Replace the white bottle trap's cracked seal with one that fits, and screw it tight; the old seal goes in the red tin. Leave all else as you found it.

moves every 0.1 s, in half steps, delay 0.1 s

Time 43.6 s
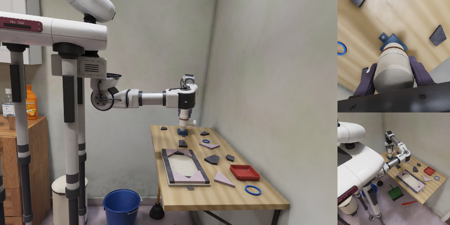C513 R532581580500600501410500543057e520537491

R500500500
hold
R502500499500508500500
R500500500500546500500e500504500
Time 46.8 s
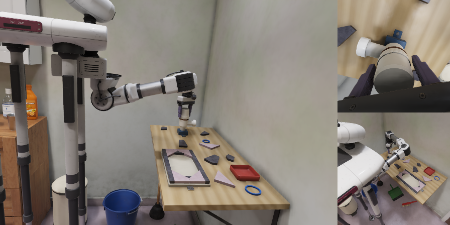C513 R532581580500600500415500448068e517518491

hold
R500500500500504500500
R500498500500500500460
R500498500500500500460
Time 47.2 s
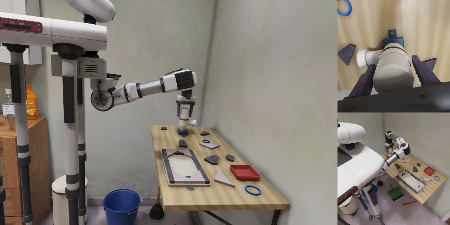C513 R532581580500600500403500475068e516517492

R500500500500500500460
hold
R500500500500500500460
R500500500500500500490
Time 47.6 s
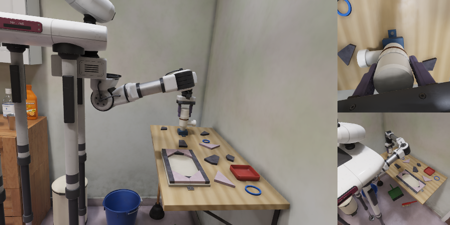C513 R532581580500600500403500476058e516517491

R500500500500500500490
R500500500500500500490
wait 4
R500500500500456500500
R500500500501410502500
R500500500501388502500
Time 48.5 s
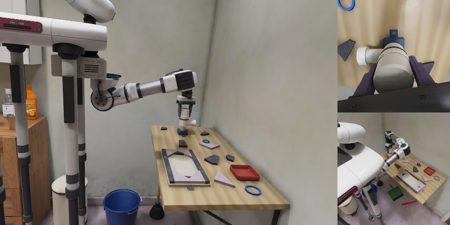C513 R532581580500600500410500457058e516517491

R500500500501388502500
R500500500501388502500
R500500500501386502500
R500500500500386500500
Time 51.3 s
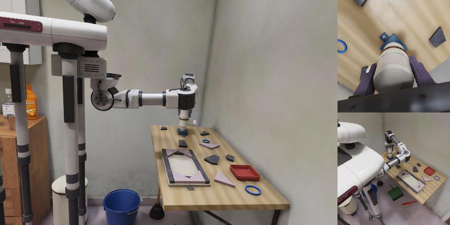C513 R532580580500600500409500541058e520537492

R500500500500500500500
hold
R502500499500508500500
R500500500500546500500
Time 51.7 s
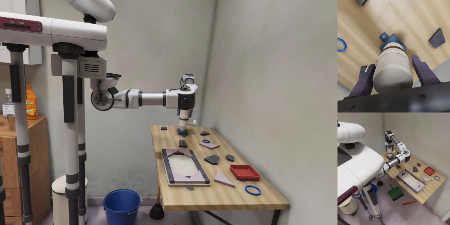C513 R532580580500600500408500540068e520537492

R500500500500586500500
R500500500500608500500
R500500500500612500500
R500500500499612498500
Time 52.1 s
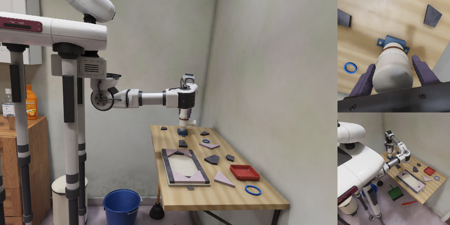C513 R532580580500600500447500585068e520536492

R499500498499612498500
R500500500500614500500
R500500500500614500500
R500500500500612500500
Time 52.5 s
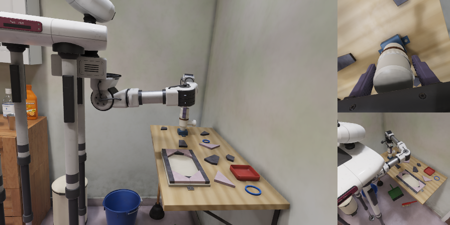C513 R532580580500600500525500597068e520534491

R500500500500612500500e499496498
R500500500500612500500
R500500500500612500500
R500498500499612498500
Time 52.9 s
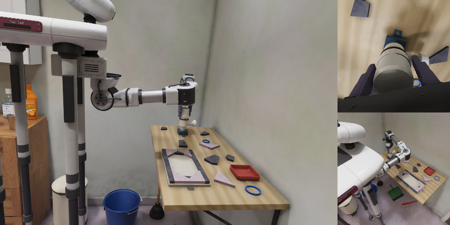C513 R532580580500600500586500550068e520532491

R500498500499614498500
R500500500500614500500
R500502500500612500500
R500500500500612500500
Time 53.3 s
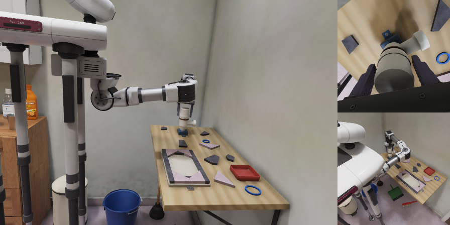C513 R532580580500600500596500472068e519529491

R500498500499612498500
R500500500499614498500
R500500500500612500500e498490499
R500500500500612500500
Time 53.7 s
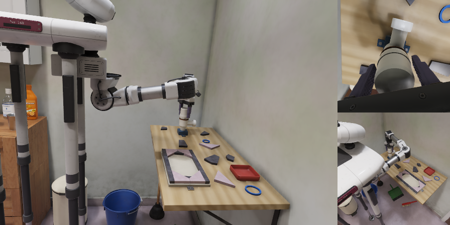C513 R532580580500600500547500412068e519526491

R500500500499612498500
R500500500499614498500
R500500500500612500500
R500500500500612500500
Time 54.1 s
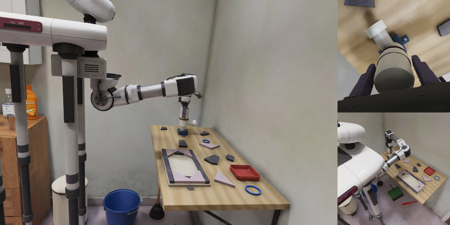C513 R532580580500600500469500405068e518523491

R500500500500612500500
R500498500499614498500
R500500500500606500500
R500500500500568500500
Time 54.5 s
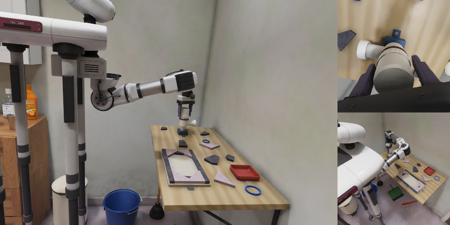C513 R532580580500600500410500456068e517518491

hold
R500500500500504500500
R500500500500500500460
R500500500500500500460
R500500500500500500460
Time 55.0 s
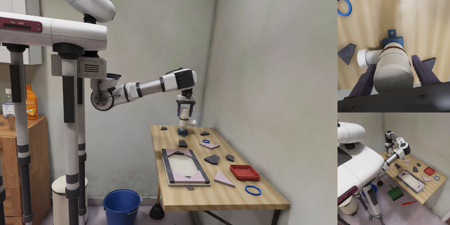C513 R532580580500600500403500475068e516516492

hold
R500500500500500500460
R500500500500500500490
R500500500500500500490
R500500500500500500490
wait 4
R500498500500454500500e505516496
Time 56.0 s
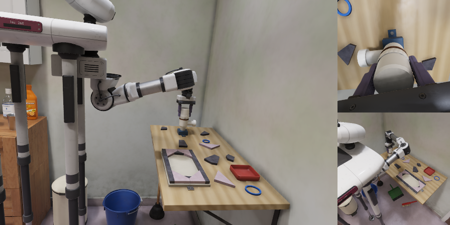C513 R532580580500600500403500475058e516516492

R500498500500410500500
R500498500500388500500
R500498500500388500500
R500498500501388502500
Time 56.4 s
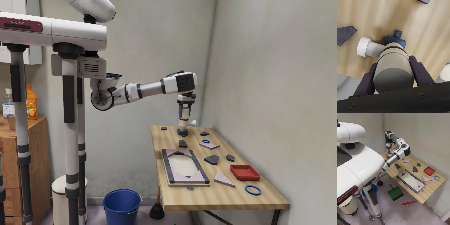C513 R532580580500600500427500432058e517520491

R500498500501388502500
R500498500501388502500
R500498500500386500500
R500498500500386500500
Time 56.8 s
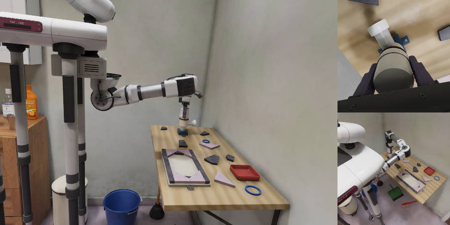C513 R532580580500600500498500400058e518523491

R500498500500388500500e504522501
R501498502500388500500
R501498502501386502500
R501498502501386502500
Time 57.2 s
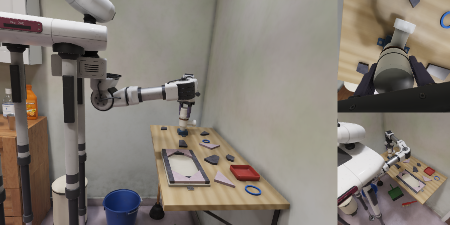C513 R532580580500600500570500429058e519528491

R501498502501388502500
R499498502501388502500
R499498502501386502500
R499498502501386502500
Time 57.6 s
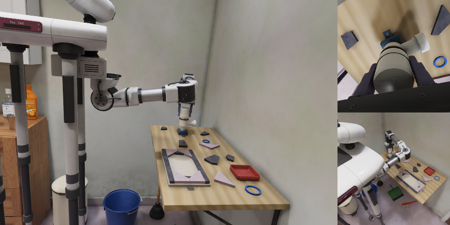C513 R532580580501600500600499501058e520530491

R499498502501388502500
R498498501499388502500
R498498501499386502500
R498498501499386502500e502514508
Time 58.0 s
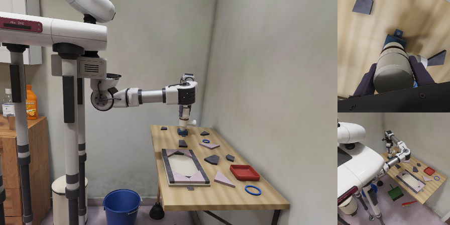C513 R532580580501600500569499573058e520532491

R498498501499386502500
R498498501499388502500
R498498501498388501500
R498498501498386501500
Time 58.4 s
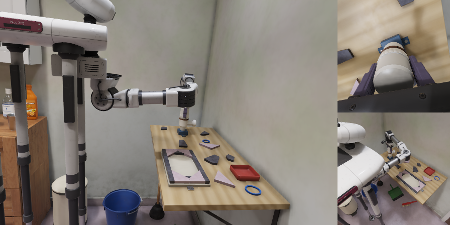C513 R532580580500600501495499600058e520535491

R498498501498386501500
R498498501498388501500
R498498501498394501510
R498498501498430501500
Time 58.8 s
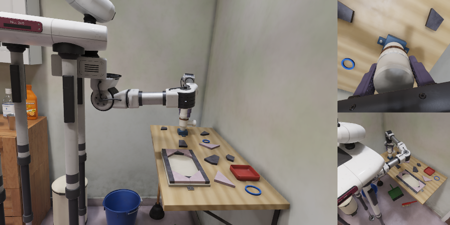C513 R532580580500600501425500566058e520536491

hold
hold
hold
hold
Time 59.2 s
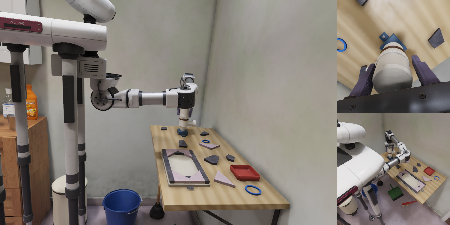C513 R532579580500600500408500540068e520536492

R502502499500508500500e501506502
R502500499500544500500e501504502
R500500500500586500500
R500500500499608498500
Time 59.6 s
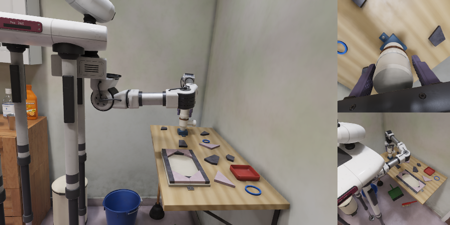C513 R532579580500600500414500551068e520537492

R500500500499612498500
R500500500500612500500
R499500498500614500500
R499500498500614500500
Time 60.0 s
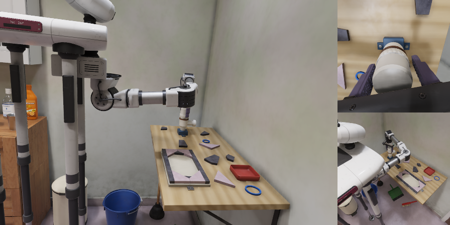C513 R532579580500600500474500597068e520535492

R500500500500612500500
R500500500500612500500e499496498
R500500500499612498500
R500500500499612498500
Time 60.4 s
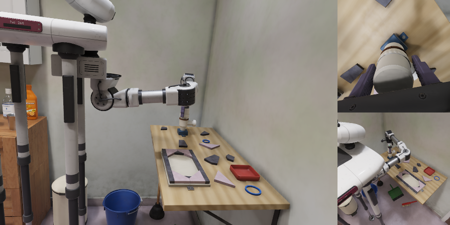C513 R532579580500600500552500586068e520533492

R500500500500612500500
R500500500500614500500
R500500500499614498500
R500500500499612498500
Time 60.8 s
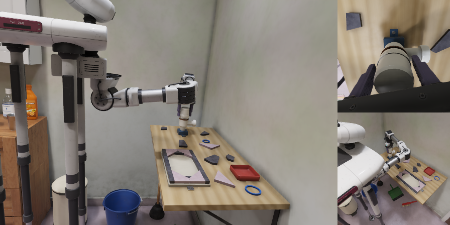C513 R532579580500600500598500522068e520531491

R500500500500612500500
R500500500502614499500
R500498500499614498500e498490499
R500500500500612500500
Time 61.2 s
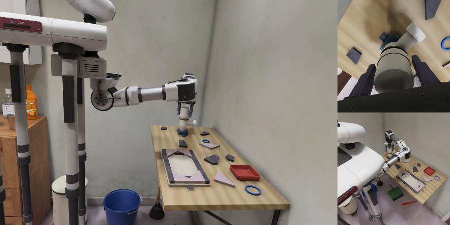C513 R532579580500600500584500445068e519527491

R501500502500612500500
R500500500500612500500
R500498500499612498500
R500500500500612500500
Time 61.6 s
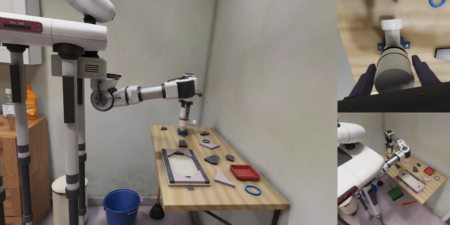C513 R532579580500600500519500402068e518525491

R500500500500614500500
R500500500500614500500
R500500500500612500500
R500500500500612500500
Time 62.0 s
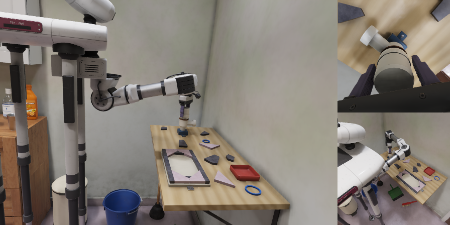C513 R532579580500600500442500419068e517520491

R500500500500606500500e496484501
R500500500500568500500
R498500501500526500500
hold
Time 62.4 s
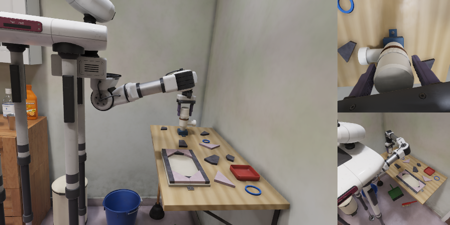C513 R532579580500600500404500473068e516517491

R500500500500500500460
R500500500500500500460
R500500500500500500460
hold
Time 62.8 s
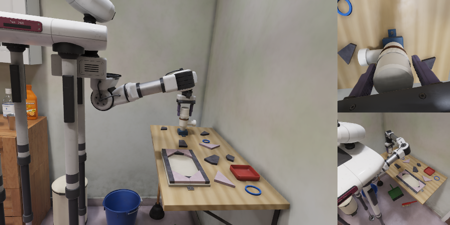C513 R532579580500600500403500475063e516517491

R500500500498500501460
R500500500500500500490
R500500500500500500490
R500500500500500500490
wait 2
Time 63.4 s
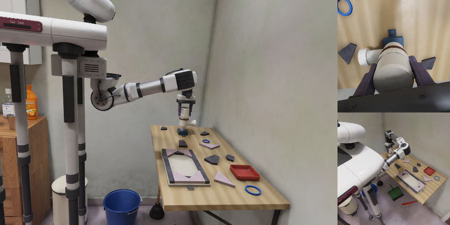C513 R532579580500600500403500475057e516517491

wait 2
R500500500500458500500
R500500500500418500500
R500498500500398500500
R500498500500398500500
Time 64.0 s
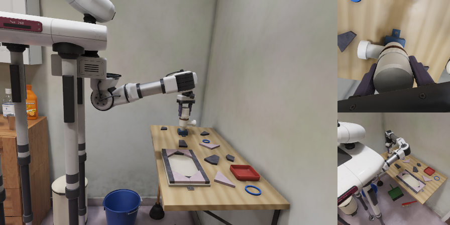C513 R532579580500600500418500442057e517518491

R500498500500396500500
R500498500500396500500
R500498500500396500500
R500498500498396501500e505522503
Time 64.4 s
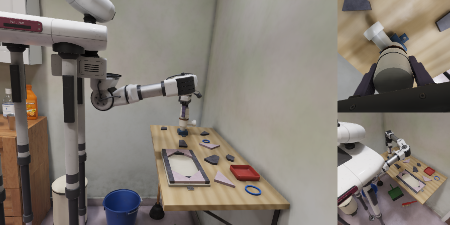C513 R532579580500600500478500402057e518522491

R500496500498396501500
R500496500498398501500
R500496500498398501500
R501496502498396501500
